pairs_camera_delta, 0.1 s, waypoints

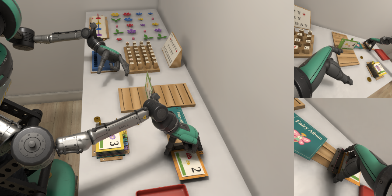R 124 175 906, 0 82 57, 99 -10 14, 72, tips 15 -12 123, 15 106 123, 6 43 74, -10 40 66, -21 39 60. L -146 -111 1153, 6 92 -38, -98 -2 -20, 96, tips 15 12 123, 24 -106 124, 6 -106 125, -10 -41 66, -22 -40 59. Base. Camera 719, 2 -78 -62

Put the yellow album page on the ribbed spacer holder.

R: position x=-12 y=-41 z=-29 rotation rx=+0.3 ry=-0.1 rz=+0.0 grip=+1 thumb thumb_x=+0 thumb_y=+0 thumb_z=+0 index index_x=+0 index_y=+0 index_z=+0 middle middle_x=+0 middle_y=+0 middle_z=+0 ring ring_x=+0 ring_y=+0 ring_z=-1 little little_x=+0 little_y=+0 little_z=+0 | L: position x=+0 y=+0 z=-1 rotation rx=+0.7 ry=-0.2 rz=+0.2 thumb thumb_x=+0 thumb_y=+0 thumb_z=+0 index index_x=+0 index_y=+0 index_z=+0 middle middle_x=+0 middle_y=+0 middle_z=+0 ring ring_x=+0 ring_y=+0 ring_z=-1 little little_x=+0 little_y=+0 little_z=+0 | base forward=+0 left=+0 turn_left=+0.0
